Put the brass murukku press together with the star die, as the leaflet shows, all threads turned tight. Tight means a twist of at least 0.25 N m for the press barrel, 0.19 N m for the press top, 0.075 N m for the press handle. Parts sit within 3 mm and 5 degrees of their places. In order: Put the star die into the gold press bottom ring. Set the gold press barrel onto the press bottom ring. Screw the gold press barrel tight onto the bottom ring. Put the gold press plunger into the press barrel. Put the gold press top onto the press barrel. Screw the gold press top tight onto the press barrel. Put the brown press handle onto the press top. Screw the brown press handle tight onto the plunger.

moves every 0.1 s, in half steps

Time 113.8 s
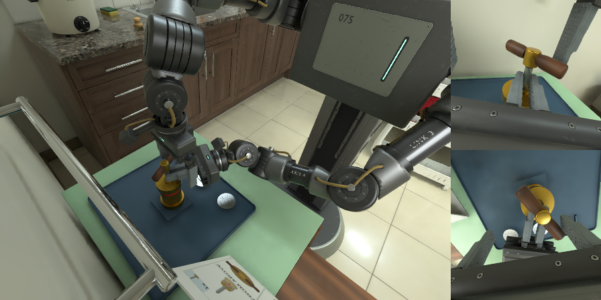C545 R477607337500600500432500573110e478519396 L468615339407507465464500593011e581605323

R571500478
R557500449
R530502432
R500502422
R468500432
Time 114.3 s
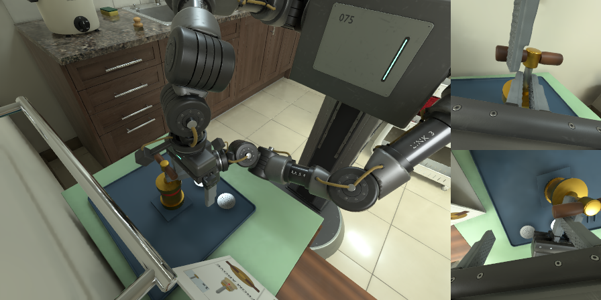C545 R487608323501600501432500574110e487520384 L468615339407507464464500593011e581605323

R443500451
R429500482
R423500514
R438500543
R458500566
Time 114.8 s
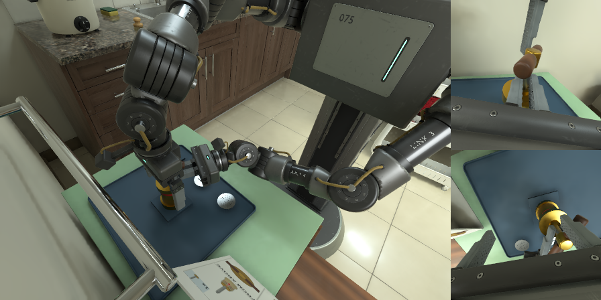C545 R471608324501600500432500574109e490523380 L468615339407507465465500594011e581605323

R492500574
R522498573
R551498555
R570498530
R576500496e509492490
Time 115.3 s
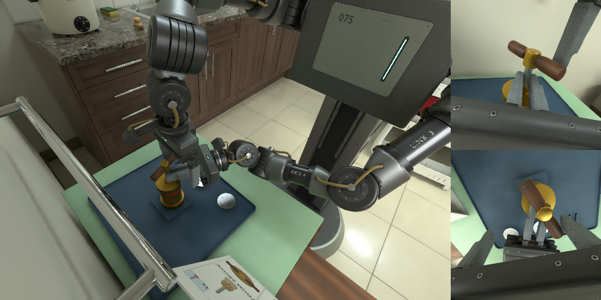C545 R478608338500600500432500573110e478519396 L468615339407507465464500593011e581605323

R570502466
R547502440
R520502425
R488500427
R457500438
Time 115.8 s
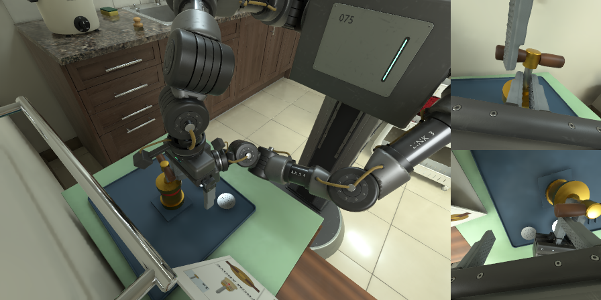C545 R486608322501600501432500574110e488520382 L468615339407507465464500593011e581605323

R436500462
R424500492
R429500524
R443500553
R470500570
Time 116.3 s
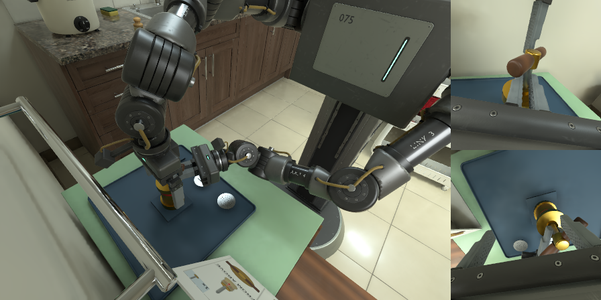C545 R470608326501600500432500574109e489522381 L468615339407507465465500594011e581605323

R502500576
R534498566
R560498547
R573500518
R575502486e515494481
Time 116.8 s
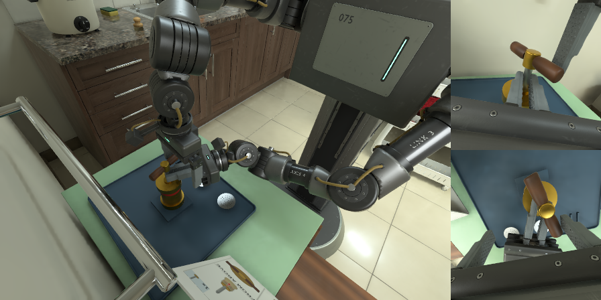C545 R482608337500600500432500573110e478519396 L468615339407506465464500593011e581605323

R563502455
R542500432
R508500426
R476500429
R449500447
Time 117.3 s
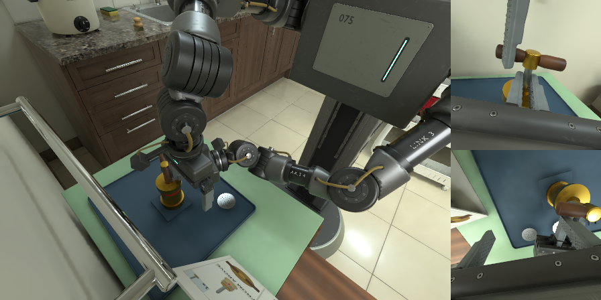C545 R487608323501600501432500574110e489521382 L468615339407507465464500593011e581605323

R430500470
R426500504
R432500534
R453500562
R480500575
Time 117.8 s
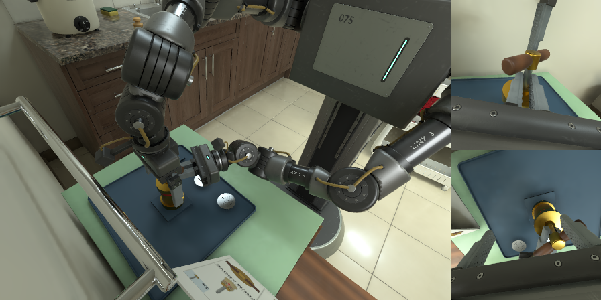C545 R470608327500600500432500574109e488522383 L468615339407507465465500594011e581605323

R514500573
R545500563
R558498541
R555498515
R544500496
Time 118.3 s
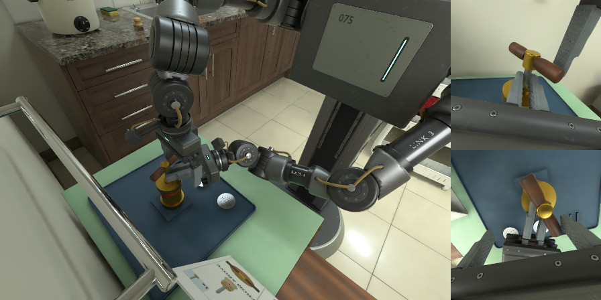C545 R479608338500600500432500573110e478519396 L468615339407506465465500593011e581605323

R535502488
R527502487
R523500485e513494483
R519500485
R513500489
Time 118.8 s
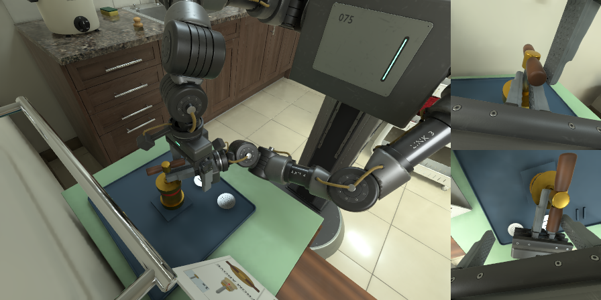C545 R486608336500600501432499574110e480519393 L468615339407507465464499593011e581605323

hold
hold
hold
R496490506
R487478515 L498500502498500500539
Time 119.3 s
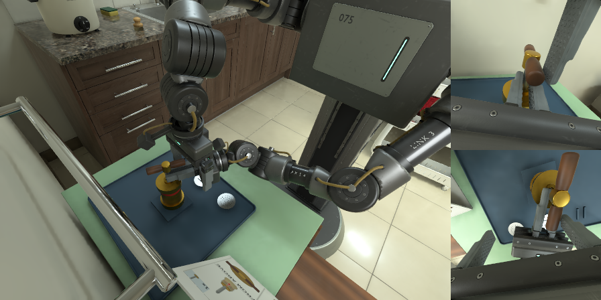C545 R485607336500600500432500574110e480519393 L468615339407507465465500594011e581605323

R481462521496496500500
R479454523492490502500 L500500500
R473462527486482503500
R466478532482478505500 L504498500
R464492540480474507500 L518496507
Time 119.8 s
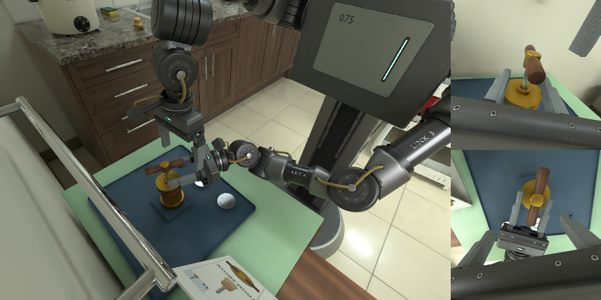C545 R479599343498599490423505564110e474513406 L468615339407506464464500593050e581605323

R460494542478474507500 L537494514
R462492542477472509500 L557492517502504496500
R462490542477472509500 L567488514502506494500
R462492542479474511500 L570484510502508492500
R462492542479476511500 L566486508502510492500
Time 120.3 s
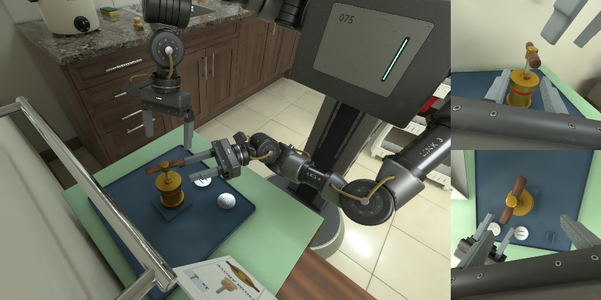C545 R468598353495595470410508543110e465515430 L483612343406511469469500595050e587607317

R464492538481478511500 L556486503502512492500
R466492536481478511500 L548488503500512494500
R470494532483480511500e496512576 L542488502500510494500
R474494529485482511500 L534492502502508496500
R475494525487486511500 L520494501
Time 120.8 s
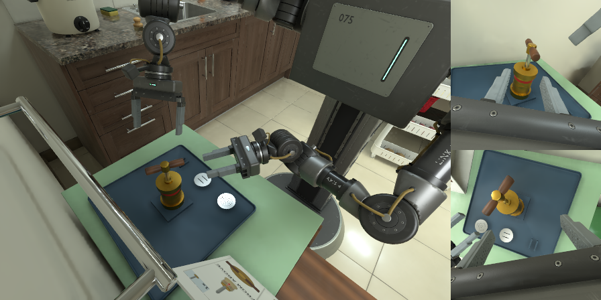C545 R461596362492589455403504525110e463518451 L494610343404517478477500597050e595607307

R479496523487488509500 L508498500
R481496521490490507500
R485496517492490506500
R491496510496494504500
hold
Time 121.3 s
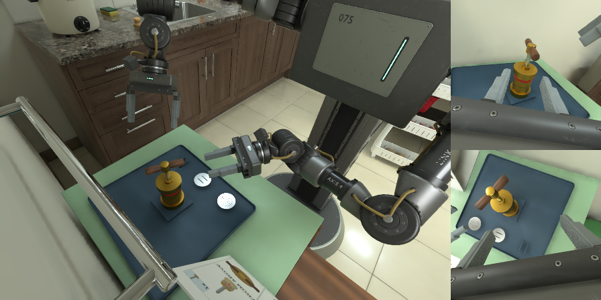C545 R457595366491585449402500517110e464521461 L494610344404516478477500597050e595607306

hold
hold
hold
hold
R500500500
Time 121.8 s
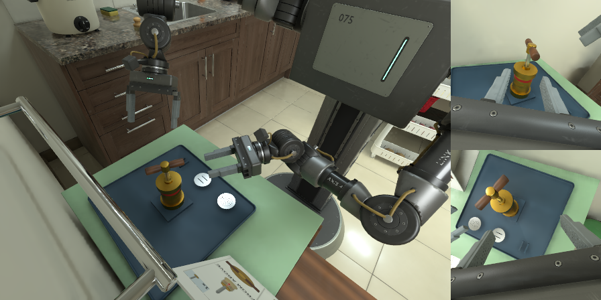C545 R457595366491586449402500518110e464521461 L494610344404516478477500597050e595607306

hold
hold
hold
hold
hold
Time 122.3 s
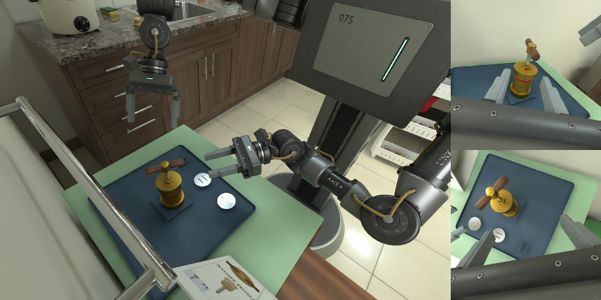C545 R457595366491586449402500518110e464521461 L494610343404516478477500597050e595607306

done
